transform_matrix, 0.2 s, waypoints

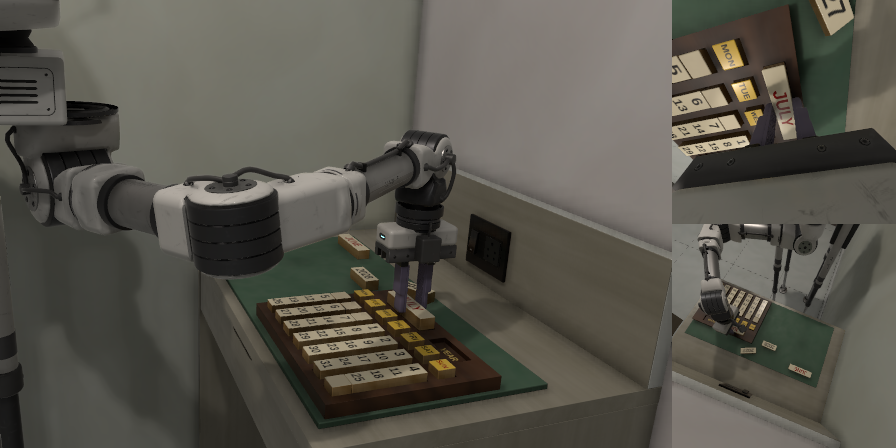R 705 -147 50, 0 0 -100, 100 1 0, 24. Camera 240 -971 437, 36 89 -28, 93 -36 5
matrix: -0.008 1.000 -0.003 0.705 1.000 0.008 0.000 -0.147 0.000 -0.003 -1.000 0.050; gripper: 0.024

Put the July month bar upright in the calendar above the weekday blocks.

matrix: -0.007 1.000 -0.004 0.705 1.000 0.007 0.000 -0.147 0.000 -0.003 -1.000 0.044; gripper: 0.015
